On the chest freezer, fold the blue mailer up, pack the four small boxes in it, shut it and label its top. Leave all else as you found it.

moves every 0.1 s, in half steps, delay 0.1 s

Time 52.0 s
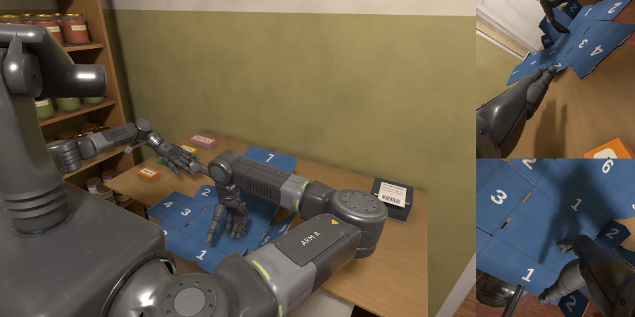C529 R487642388473585455545553572096t515488623i522608623m504603625r488607622l472603603e552587342 L442646475530595506419522554030t556396575i527357597m504347602r483356598l460377585e369600425

Rm501527493 L503500501
Rm501528492 L515526502
Ri500502499 L532560506t498499500e541522505
L548578501498502501500e555526506
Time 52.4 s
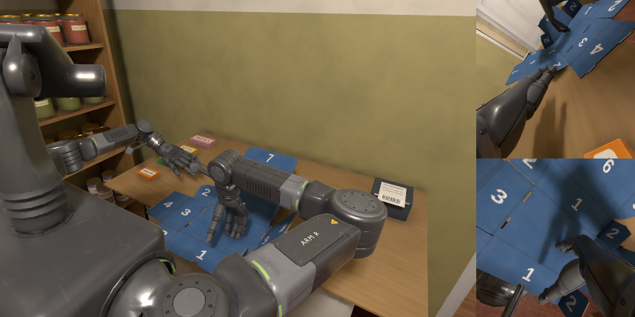C529 R487642388473585454545553572096t515488623i521604625m504603625r488607622l472603603e552587342 L443649476530595506419522554030t557397575i527357597m504347602r483356598l460377585e369601425

Rm500527493 L553566495e552524503
L555538482t500500499
L554514473501500502500t501500500
Ri500505498 L536486471504498507500t500500499
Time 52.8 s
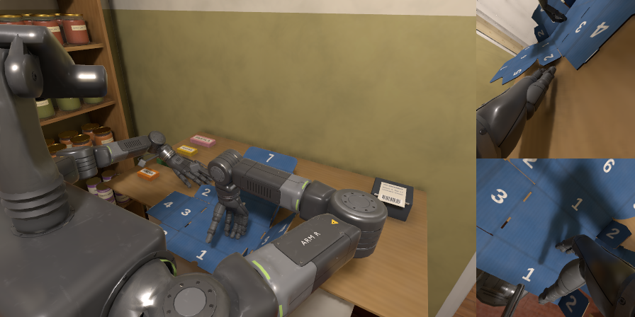C529 R487642388473584454545554572096t515488623i521602625m504603624r488607622l472603603e552587342 L453660474530595505419522555029t555396574i527357597m504347602r483356598l460377585e379605426

Rm500527494 L506466472510496515500t500500501
Ri500506498 L484452475514494522500t499500500i500501501
Ri500507498 L479450471515494524500
Ri500507497 L482452467512496523500i501501501
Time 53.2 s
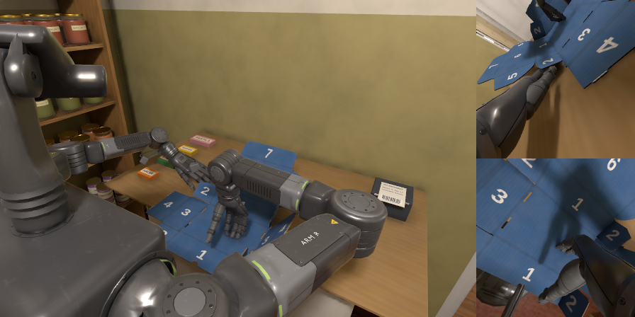C529 R487642388473584454545554572096t515488623i521603625m504604624r488607622l472603603e551587342 L453654469519597512416510553029t555396574i526358597m504347602r483356598l460377585e373602426

L484456463509496522500i501500501
Ri500506497 L486458462509496522500e470454497
L487458461509496522500i501499500
Ri500507497m501526494 L492456460511496521500i502498498
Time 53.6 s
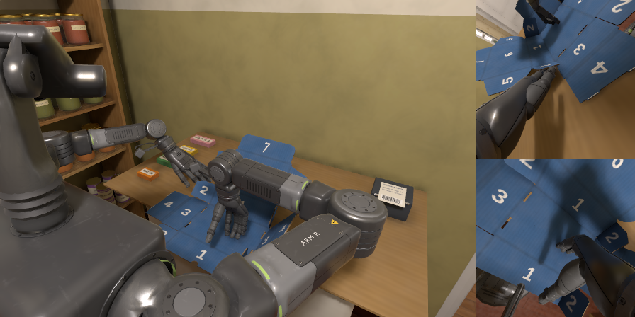C529 R487642388473584454545554572096t515488623i521604625m504604624r488607622l472603603e552587342 L449646462504598520414493550029t555396574i526358599m504347602r483356598l460377585e365593426

L501458460513496520500
Ri501507497 L512460459516496518500i501502502
L524462459520496516500i501498497
L535466457524494516500i500499499m501499498
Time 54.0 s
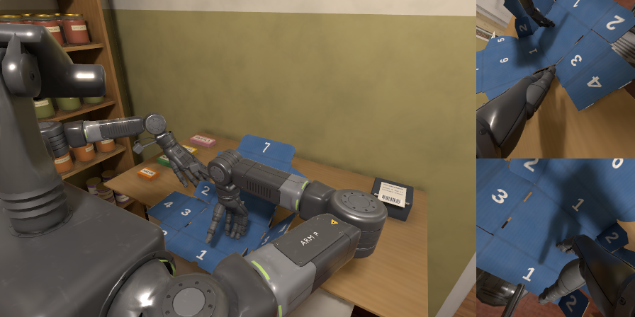C529 R487642388473585454545553572096t515488623i521605624m504604624r488607622l472603603e551587342 L448637454490595530414477546028t555396574i527359600m503348604r483356598l460377585e363586426

Ri501507497 L539474457530492514500i499500500m502499498
Rm501525494 L544482454536492513500i499500500
L547492454542490511500i500499499m502497496
L551504461541490510500i500498497m502497497
